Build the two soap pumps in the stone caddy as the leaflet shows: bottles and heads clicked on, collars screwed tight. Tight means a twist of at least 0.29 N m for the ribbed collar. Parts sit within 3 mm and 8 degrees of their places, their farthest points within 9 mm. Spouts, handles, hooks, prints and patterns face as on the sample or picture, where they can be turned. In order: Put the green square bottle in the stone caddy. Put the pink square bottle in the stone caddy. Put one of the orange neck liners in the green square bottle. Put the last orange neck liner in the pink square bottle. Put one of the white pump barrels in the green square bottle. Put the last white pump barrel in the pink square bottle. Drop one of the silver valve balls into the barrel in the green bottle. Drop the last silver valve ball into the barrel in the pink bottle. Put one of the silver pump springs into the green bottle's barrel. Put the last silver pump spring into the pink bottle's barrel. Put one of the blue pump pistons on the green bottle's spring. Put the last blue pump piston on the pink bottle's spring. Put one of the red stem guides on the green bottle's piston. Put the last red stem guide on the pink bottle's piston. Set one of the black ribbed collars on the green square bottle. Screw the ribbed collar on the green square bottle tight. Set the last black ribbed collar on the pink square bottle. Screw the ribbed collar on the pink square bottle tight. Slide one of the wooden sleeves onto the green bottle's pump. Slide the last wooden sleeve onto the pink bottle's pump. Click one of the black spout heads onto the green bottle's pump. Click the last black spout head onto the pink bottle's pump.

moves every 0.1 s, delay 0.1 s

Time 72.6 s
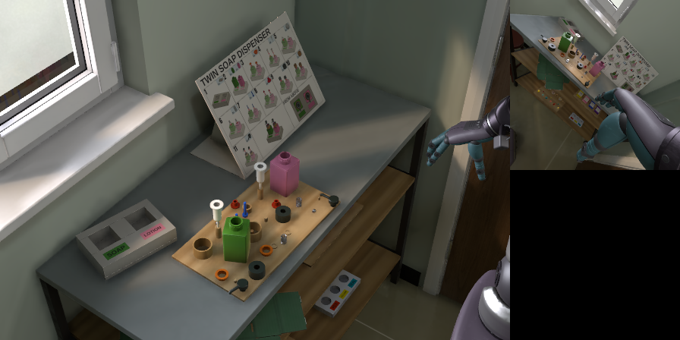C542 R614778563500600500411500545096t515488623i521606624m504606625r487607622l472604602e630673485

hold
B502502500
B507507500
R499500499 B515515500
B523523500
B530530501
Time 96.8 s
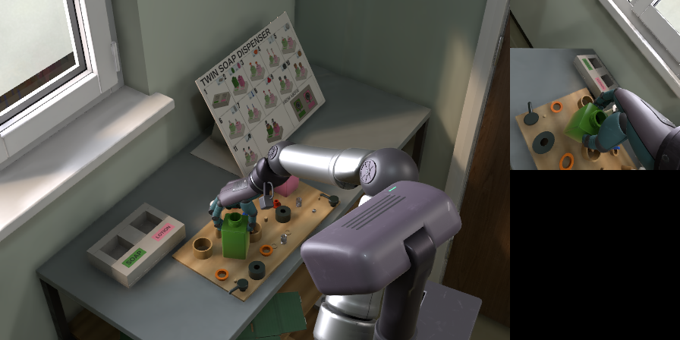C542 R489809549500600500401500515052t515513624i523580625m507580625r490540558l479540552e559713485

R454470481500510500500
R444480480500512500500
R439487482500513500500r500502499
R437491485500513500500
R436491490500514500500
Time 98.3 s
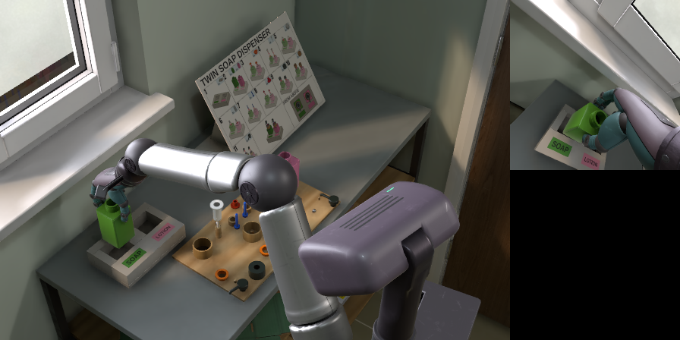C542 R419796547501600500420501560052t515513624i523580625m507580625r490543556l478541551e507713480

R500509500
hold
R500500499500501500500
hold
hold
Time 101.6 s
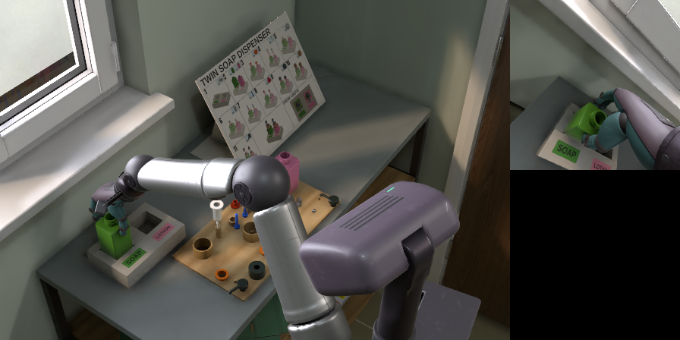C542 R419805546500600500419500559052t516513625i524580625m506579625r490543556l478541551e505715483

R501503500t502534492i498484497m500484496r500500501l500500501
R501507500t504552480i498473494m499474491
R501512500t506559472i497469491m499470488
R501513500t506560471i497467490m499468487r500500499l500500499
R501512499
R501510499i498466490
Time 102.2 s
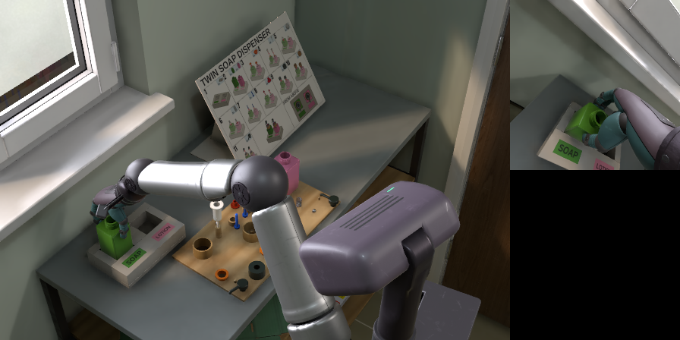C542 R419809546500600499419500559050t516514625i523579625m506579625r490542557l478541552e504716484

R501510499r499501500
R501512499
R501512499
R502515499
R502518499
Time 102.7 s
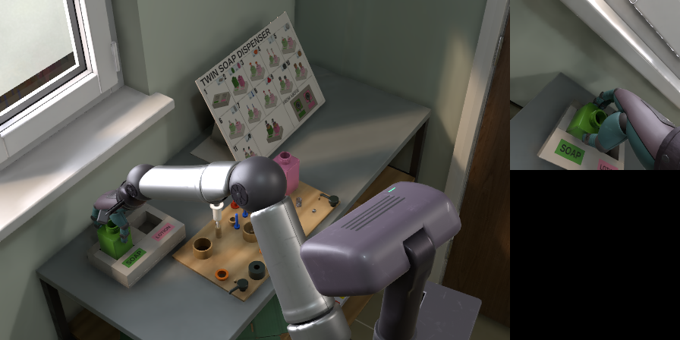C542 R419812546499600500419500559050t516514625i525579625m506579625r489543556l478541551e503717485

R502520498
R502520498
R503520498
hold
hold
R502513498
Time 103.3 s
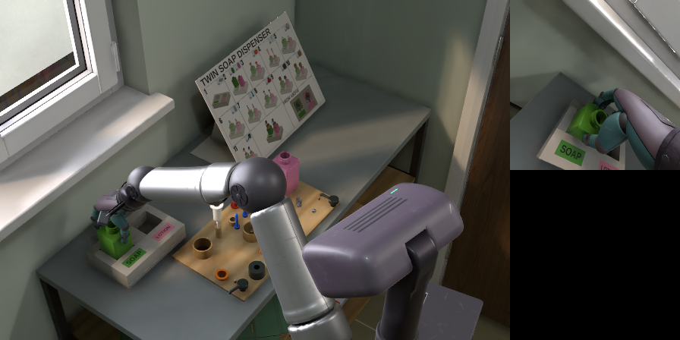C542 R418813546499600500420499559049t516513624i525578625m506578624r489543556l478541551e503718485

R502507499
R502503499
R501499499
R501497499
R501495499
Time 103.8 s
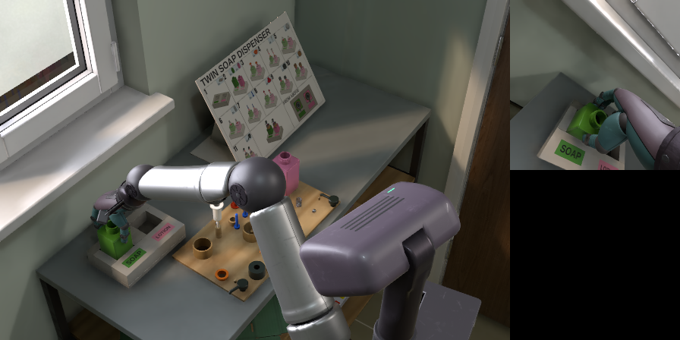C542 R418812547500600499419500559050t516513624i525578625m506578625r489543556l478541551e503718485

hold
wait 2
R501497499t502535492i498483497m500483496
R501498499t500499500i500499500m500499500
Rt500498500i500502500m500502500
R501498499t500496500i500504500m500504500
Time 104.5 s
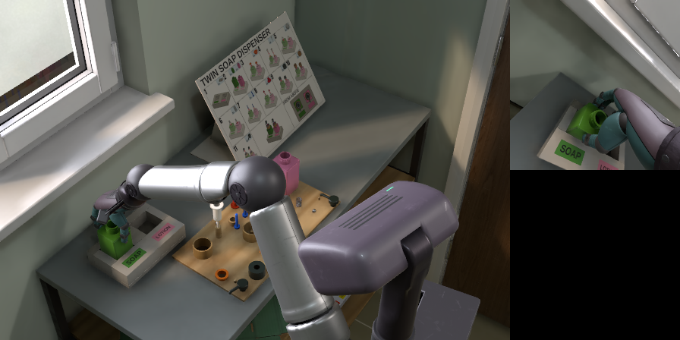C542 R418812547500600500419500559051t516512624i524579625m506579625r489543556l478541551e504717485

R501494499t500489499i500510500m500510500r500499502l500500501
R501489500t500483499i499521500m500520500r500498506l501497503
R501478500t500489500i499514500m500514500r500499504l501498505
R503467501t499496500i499504499m500504499r501497504l501499503
R512460506t499502501i500496500m500497500r501498504l501500502
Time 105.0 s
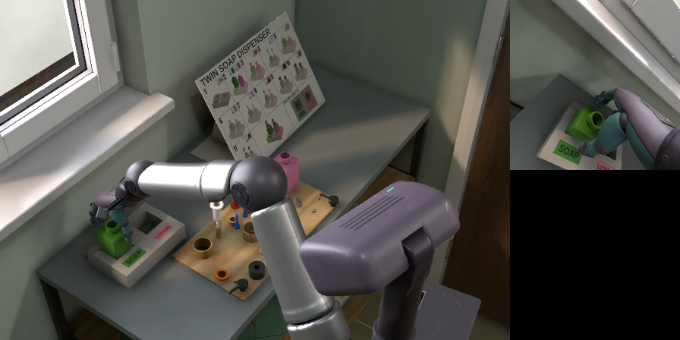C542 R418809547500600499419500559086t516497624i524598626m506597626r490541561l478539554e504716484

R525460514i500497500r500499505l500500502
R540471523t500502500l500500502
R550484529
R556494533l501500502
R558498534500501500500
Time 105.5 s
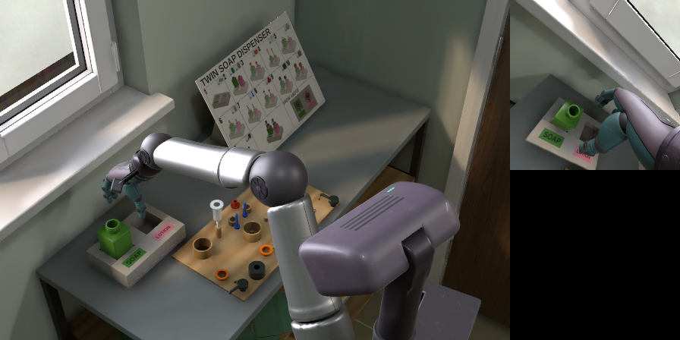C542 R430795553500600500419500559080t515499624i524594626m506594626r490540566l478539557e514712483

R558498535
R559498534l500500501
R559498534l500500501e534506514
R559498534e533507514
R558498535500501500500e532509514
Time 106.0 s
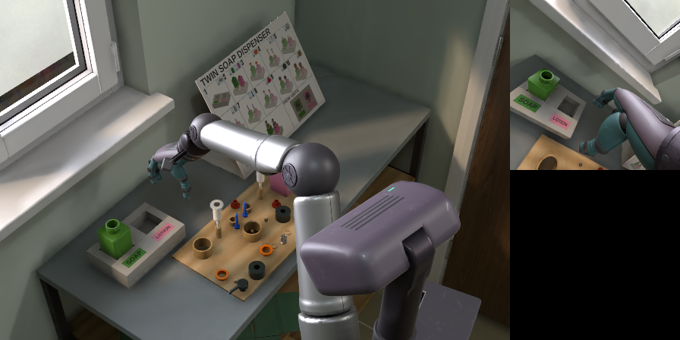C542 R454794568500600500420500560080t515499624i524594626m506594626r490540566l479539559e528712488

R558498534
R558498534
R558498534500501500500
R558498534
R558498534
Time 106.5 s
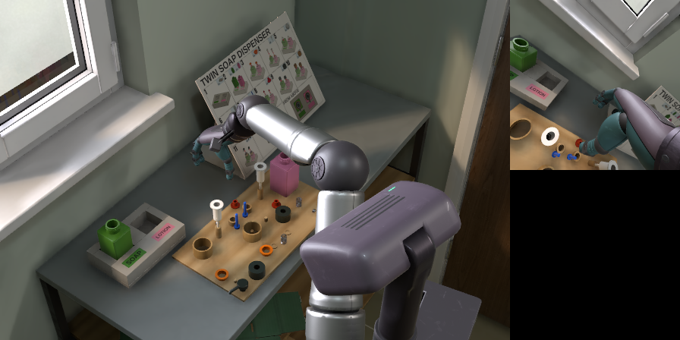C542 R479794583500600500421500561080t515499624i524594626m506594626r490540566l479539559e541717494

R558498534501501500500
R558498534
R558498533
R557500532500501500500
R550509528
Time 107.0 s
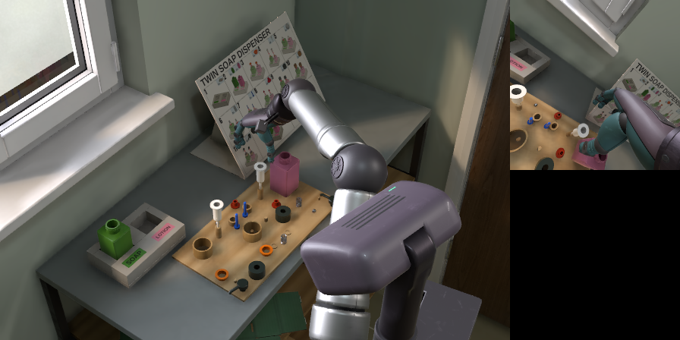C542 R503793598500600500421500561080t515499624i524594626m506594626r490540566l479539559e550725500

R540519523
R526523514
R513520507
R505512501
hold
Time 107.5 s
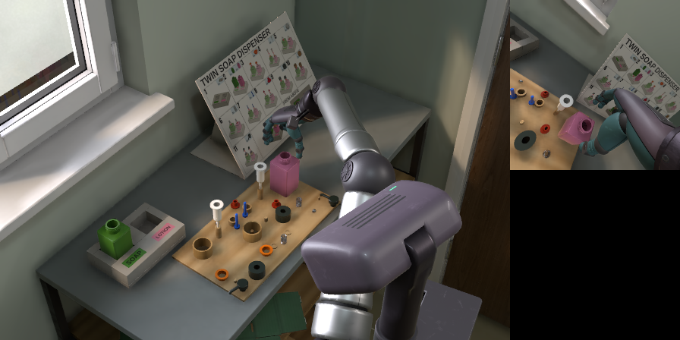C542 R519800608500600500422500562080t515499624i524594626m506594626r490540566l479539559e555735507

hold
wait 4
R499499498
hold
hold
hold
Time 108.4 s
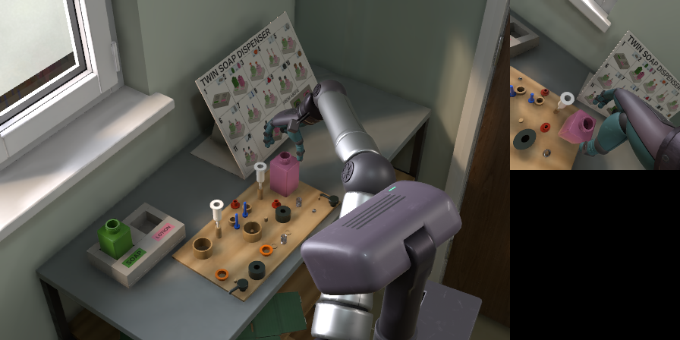C542 R519801608500600500422500562080t515499624i524594626m506594626r490540566l479539559e555735507

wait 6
R501507498
R502515498
R502521498
R501521498
R500519498
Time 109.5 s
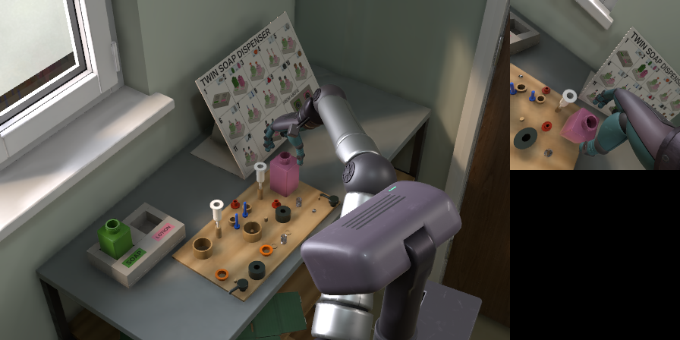C542 R519806608500600500422500562080t515499624i524594626m506594626r490540566l479539559e556736508

R500516498
R500511499
R500508499
hold
hold
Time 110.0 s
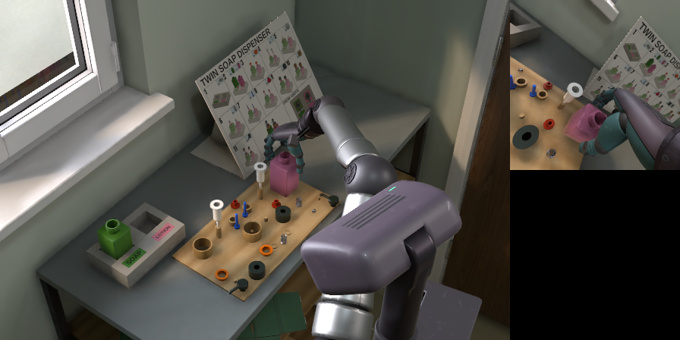C542 R519812607500600500422500562080t515499624i524594626m506594626r490540566l479539559e557738509

hold
hold
Rt500506500i500496500m500495500
hold
Rt500506500i500496500m500495500
Rt500506500i500496500m500495500
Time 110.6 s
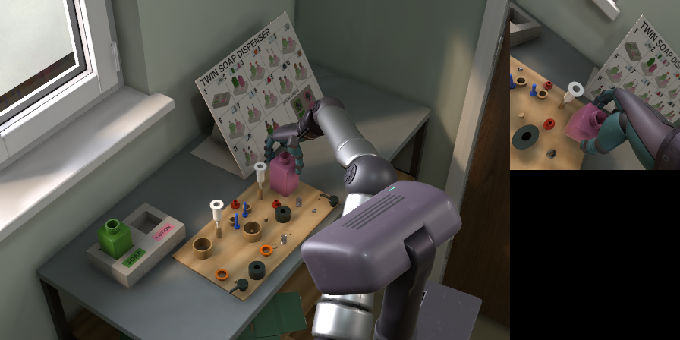C542 R519813607500600500422500562071t515504624i524591626m506590626r490540566l479539559e557738509

Rt500506500i500496500m500495500
Rt500505500i500496500m500495500
Rt500505500i500496500m500495500
Rt500504500i500496500m500495500
Rt500504500i500495500m500495500
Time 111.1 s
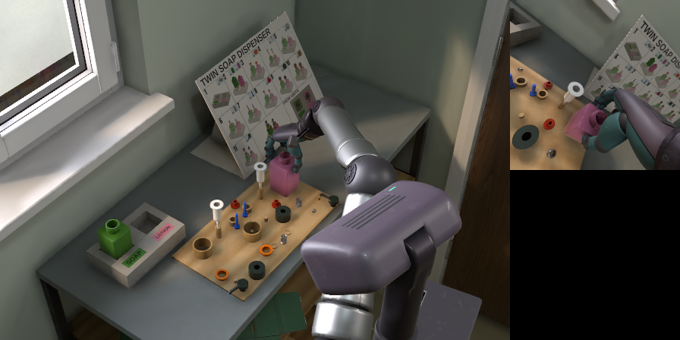C542 R519813607500600500422500562057t515511624i524585626m506583626r490540566l479539559e557738509

Rt500499500i500495500m500499500
Ri500495500
Rt500501500i500500499m500499499
Rt500509500i500498500m500495499r500500499l500500499
Rt501517499i500495500m500493499r500500497l501500497
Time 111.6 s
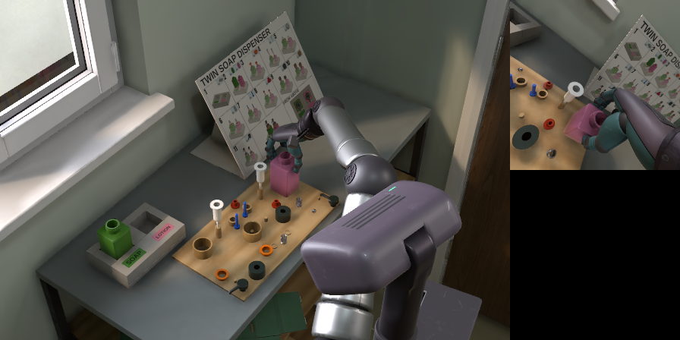C542 R519813607500600500422500562055t515511624i524581625m506581625r490540566l479539559e557738509

Rt501519498i499492500m500491499
Ri499492499m500491498r500500497
Ri499490499m500489498r500500497l501501498
Rt501518497l501501498
Rr500500497l500500498
Ri499491499r500500497l500500498
hold
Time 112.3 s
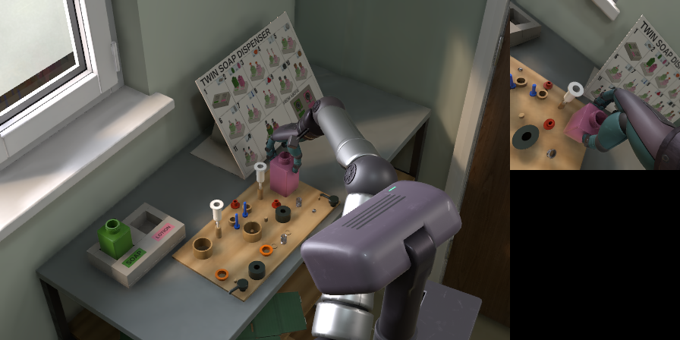C542 R519813607500600500422500562052t516513624i524580626m507580625r490540561l479540555e557738509

Rr500501497l500501498
hold
R500494499
R500487499r500501499l500501499
R500473499
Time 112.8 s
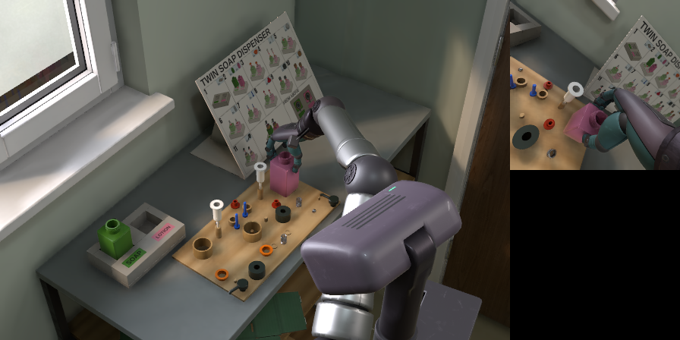C542 R519812607500600500422500562052t516513624i523580625m507580625r490541557l478541552e557738509

R500461499
R501447499r500501499
R501439498
R499433498
R494435496500499500500
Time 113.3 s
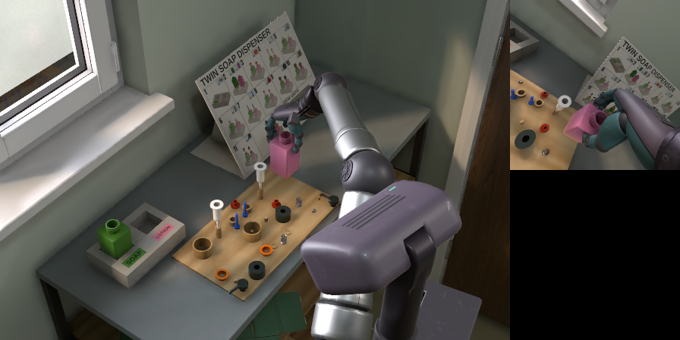C542 R519793607500600500422500562052t516513624i523580625m507580625r490542556l478542551e555733506

R480445490
R464461482
R451481475500499500500
R444497472
R441507471500499500500
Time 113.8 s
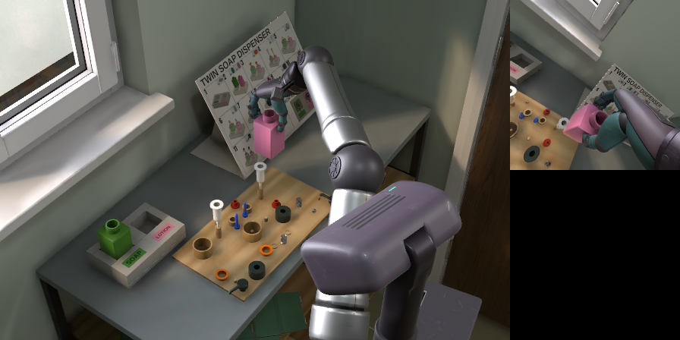C542 R507776602500600500421500561052t516513624i523580625m507580625r490542556l478542551e548726502

R440510471
R440511471500499500500
R441511471
R441511471e481492492
R441511471500499500500e480493493
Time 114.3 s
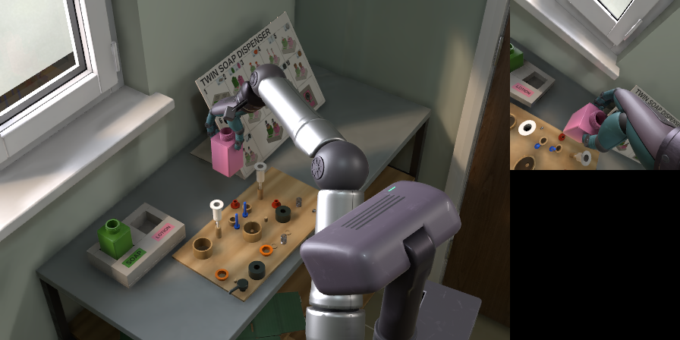C542 R481780590500600500420500560052t516513624i523580625m507580625r490542556l478542551e540718496

R441511470e477495494
R440511470
R441511471500499501500
R441511471
R442511472
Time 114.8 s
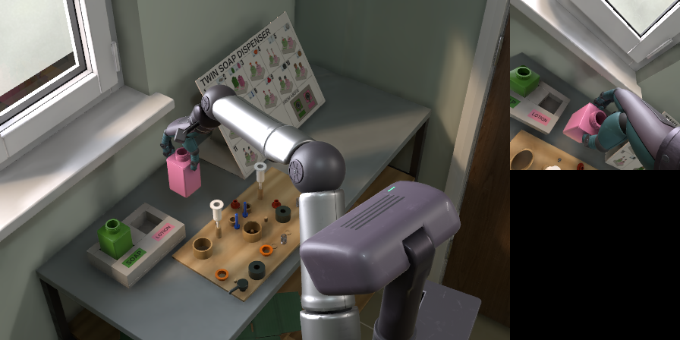C542 R456786578500600500420500559052t516513624i523580625m507580625r490542556l478542551e530716493

R443514472501499500500
R452522476
R464530481
R479530489
R490524494
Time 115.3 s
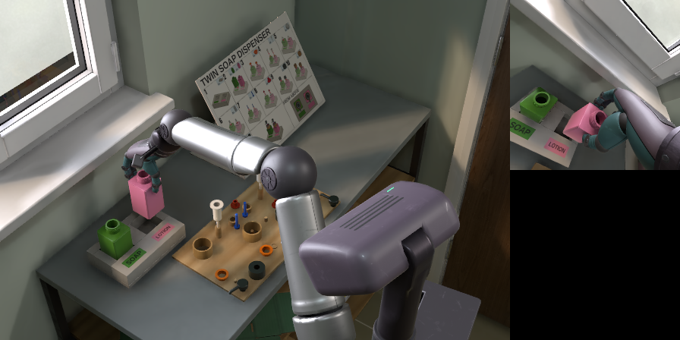C542 R435795568500600500419500559052t516513624i523580625m507580625r490542556l478542551e517718492

R498513498
hold
hold
hold
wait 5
R501503496503499500500
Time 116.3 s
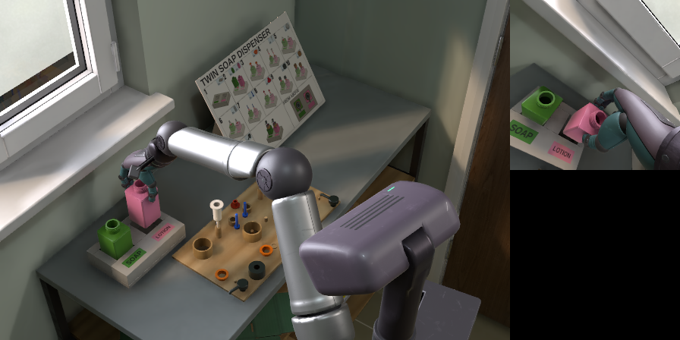C542 R433800568500600500419500559052t516513624i523580625m507580625r490542556l478542551e515719493

R501506494505498500500
R502508492506498500500
R502506493506499501500
R502504492
R502502492
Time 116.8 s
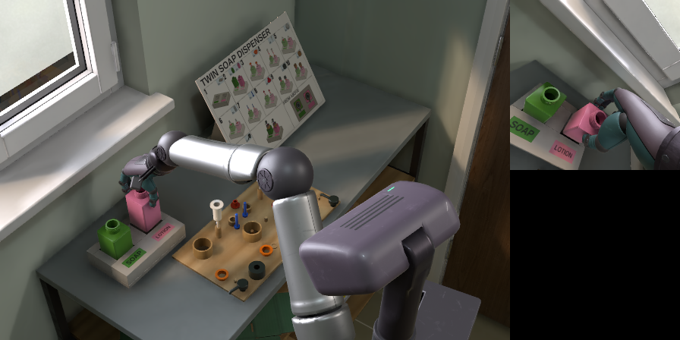C542 R434803566499600507418495557052t516513624i523580625m507580625r490542556l478542551e516718491

R501502495499500500500
R500502500496500499500
R500504505494500499500
R500506507493500499500
hold
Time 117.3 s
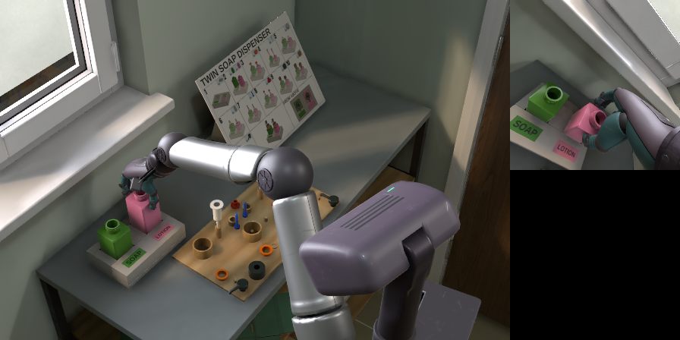C542 R433804565500600503418498557052t516513624i523580625m507580625r490542556l478542551e516718492

R500502502
hold
Rt500518497i500492499r499501499
hold
hold
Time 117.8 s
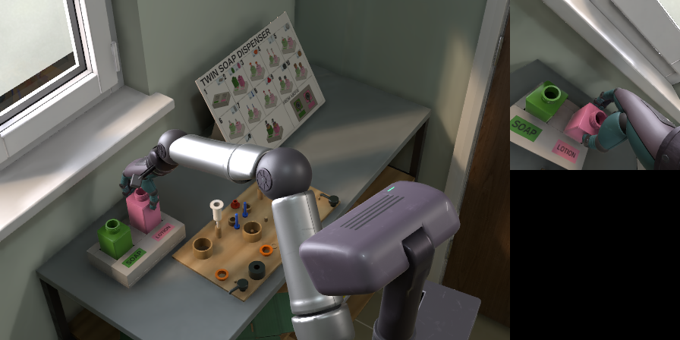C542 R433805566500600500418500557052t515513624i524580625m507580625r490543556l478542551e515721494

R501502500t502533492i499484498m499483495r500500501
R501507500t505552480i498474494m499473490l501500501
R501511500t507559473i497469492m499469488
R500513499t507560471i497468491m499467487l501500500
R500512499r500500499l500500499
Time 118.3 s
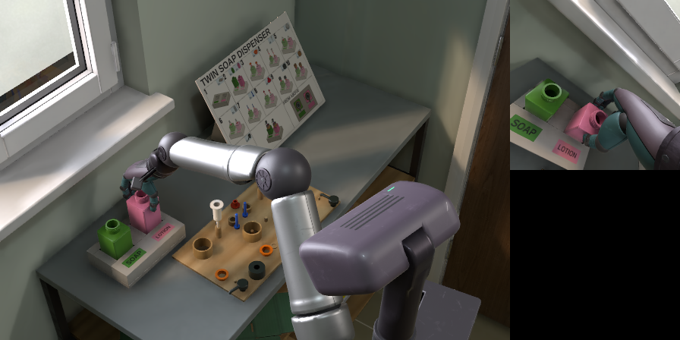C542 R433808567500600500418500557050t515515624i524579625m507580625r490543557l479542552e515721495

R500510499
R501510499
R501512499
R501513499500499500500
R501515498
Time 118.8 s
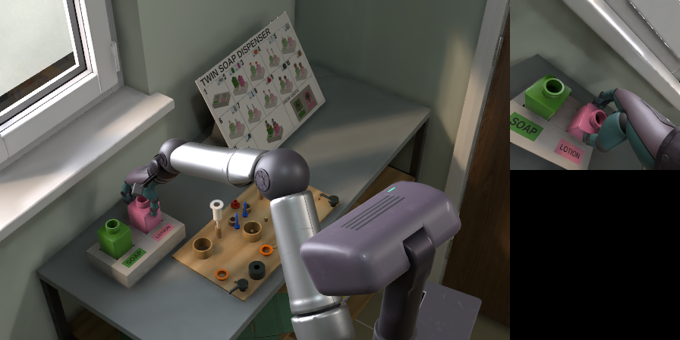C542 R433811567500600501418500557050t515515624i525579625m508579625r490542556l478542551e514723496

R501518498
R502520498
R502520498
R502521498
hold
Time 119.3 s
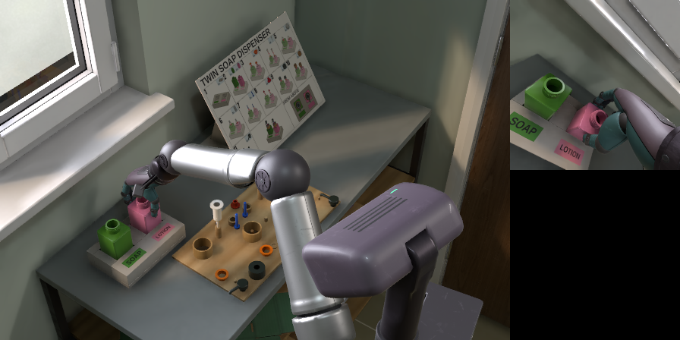C542 R433812567500600501418499557049t515514624i525578625m508579625r490542556l478542551e514723497

hold
R501514498
R501507498
R501503499
R501499499
R500497499
R500495499
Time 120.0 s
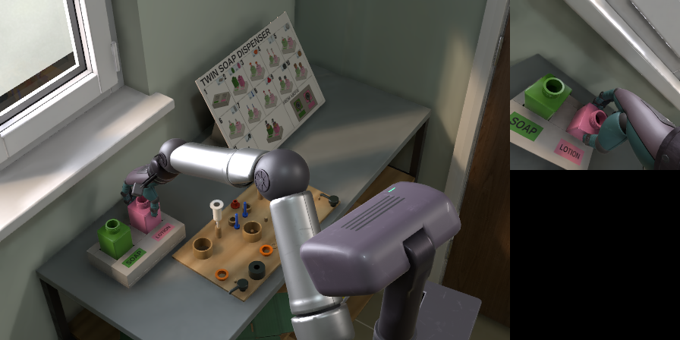C542 R433812567500600500418500557050t515514624i525578625m508579625r490542556l478542551e514723496

hold
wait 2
R500497499t503535491i498484497m498483495
R500498499t500499500i500499500m500499500
Rt500498500i500502500m500502500
R501498498t500497499i500504500m501504500
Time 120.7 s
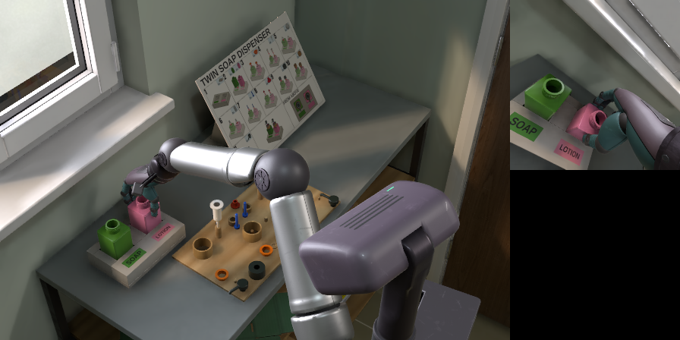C542 R433812567500600500418500557051t515512624i525579625m508579625r490542556l478542551e514723496

R501494498t500490499i500510500m500510500r500499502l500499501
R501489499t500483499i499518500m499518500r500497503l501497503
R501479499t500488500i499512500m498512500r500498506l501498505
R502468498t500497501i499504500m498504500r500499504l500499503
R507457495500502500500t500503501i499498500r500500503l500500502
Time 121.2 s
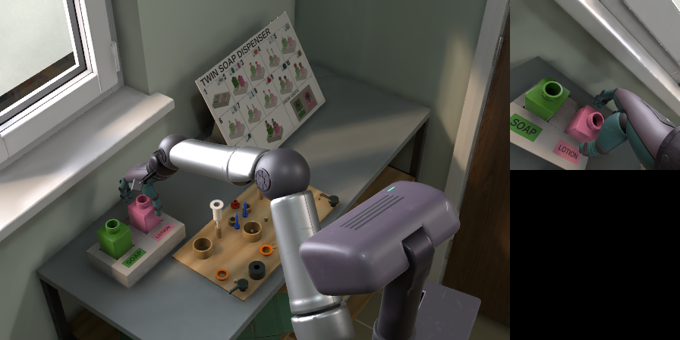C542 R433808567500600500418500557084t515497624i525595626m507595625r490540559l479539554e515722495

R514453490500504500500r500500502l500500502
R527468480500508500500t500502500r500500502
R539491471500512500500r500500502
R547512465500515500500r500500502l501500502
R549522463500516500500r500500502
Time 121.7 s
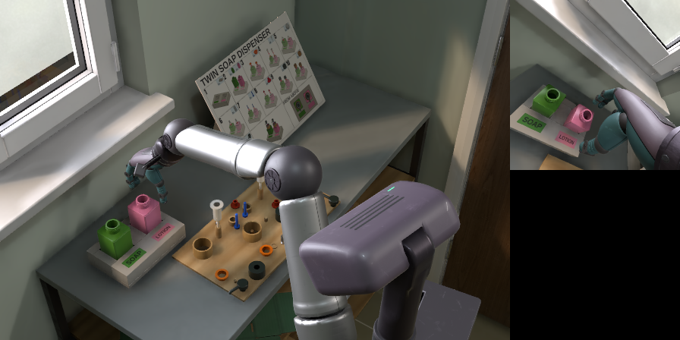C542 R441794561500600500422500563079t515500624i524594625m506594625r490540564l478539557e520711485

R549526463500516500500r500500502
R549527464499516500500l500500501
R549528464499516500500
R549528464500516500500
R549528464500516499500
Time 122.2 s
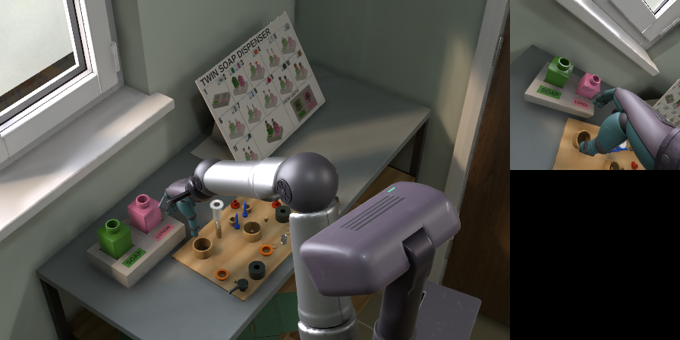C542 R461805546500600500440500580079t515500624i524594625m506594625r490540566l479539559e524702468

R547529466500515499500
R539533471500513500500
R530537478500510500500
R518533487
R509525494
